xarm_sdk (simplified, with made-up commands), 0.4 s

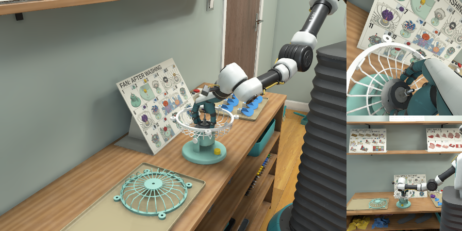R 573 -279 126, 0 0 -100, 4 -100 0, 58, tips 15 10 125, 24 83 126, 6 83 126, -10 41 61, -22 40 55. Base. Camera 1295 485 627, -55 -73 -41, -79 61 -2
arm.set_servo_cartesian([573.3, -279.5, 126.0, 179.9, 0.0, 2.5])
arm.set_gripper_position(510)
arm.move_thumb(15.4, 10.1, 124.6)
arm.move_index(23.9, 82.8, 125.7)
arm.move_middle(6.1, 82.5, 125.6)
arm.move_ring(-9.7, 40.7, 61.2)
arm.move_little(-21.8, 39.6, 55.0)
base.move(0.0, 0.0, 0.0)

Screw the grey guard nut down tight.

arm.set_servo_cartesian([573.5, -279.3, 126.1, 180.1, 0.2, 28.0])
arm.set_gripper_position(504)
arm.move_thumb(15.1, 10.4, 124.6)
arm.move_index(23.9, 83.4, 125.7)
arm.move_middle(6.1, 82.2, 125.7)
arm.move_ring(-9.7, 40.4, 64.1)
arm.move_little(-21.4, 38.7, 58.9)
